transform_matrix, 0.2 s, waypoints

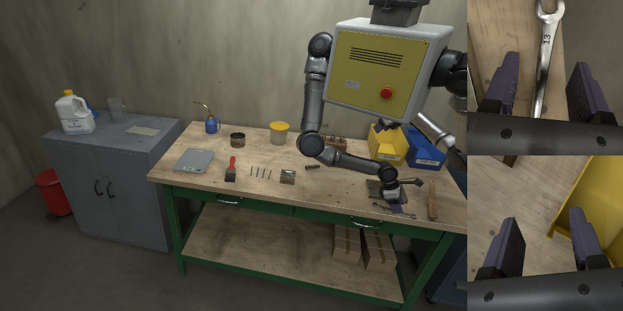R 396 38 202, 19 48 -86, 93 -38 0, 46. L 80 -194 33, 12 -49 -86, -97 -24 1, 49. Base. Camera -1036 -307 869, 60 58 -55, 69 -72 0
right matrix: 0.323 0.926 0.194 0.396 0.793 -0.377 0.478 0.038 0.516 0.000 -0.857 0.202; gripper: 0.046
left matrix: 0.211 -0.970 0.117 0.080 -0.838 -0.241 -0.489 -0.194 0.503 0.005 -0.865 0.033; gripper: 0.049
base: 0.000 0.000 0.000

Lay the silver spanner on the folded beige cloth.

right matrix: 0.323 0.926 0.194 0.397 0.793 -0.377 0.478 0.038 0.516 0.000 -0.857 0.202
left matrix: 0.212 -0.970 0.117 0.082 -0.838 -0.242 -0.489 -0.195 0.503 0.005 -0.864 0.026; gripper: 0.040
